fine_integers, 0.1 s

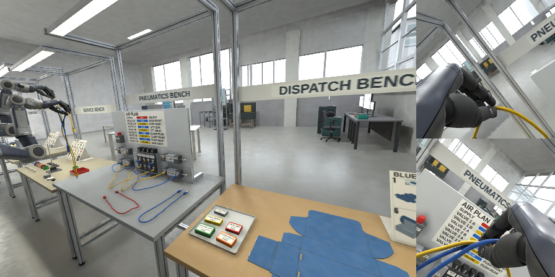R 574 2 1412, 67 0 -74, 74 0 67, 0, tips 11 42 124, 18 54 126, 4 57 124, -13 50 122, -28 51 109. L 621 344 1540, 67 0 -74, -74 0 -67, 0, tips 17 -40 126, 22 -55 127, 4 -54 123, -13 -49 122, -27 -51 109. Base. Camera 84 -1433 1416, 82 53 -19, 53 -85 -6
57443,160,141208,17955,17931,6890,0,1124,4152,12444,1757,5404,12585,385,5686,12432,-1265,5033,12191,-2772,5111,10913,62148,34393,154041,-17915,17979,-6924,0,1676,-3973,12575,2187,-5484,12659,376,-5441,12337,-1296,-4940,12172,-2713,-5104,10941,0,0,0

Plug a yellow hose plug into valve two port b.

57415,132,141261,17967,17930,6910,57,1829,6885,11229,1932,3771,11919,425,5113,12179,-1232,4865,12124,-2771,5111,10913,62123,34361,154081,-17906,17976,-6918,0,1852,-7049,11178,1988,-3792,11964,415,-5112,12224,-1297,-4940,12172,-2713,-5105,10941,933,4388,9
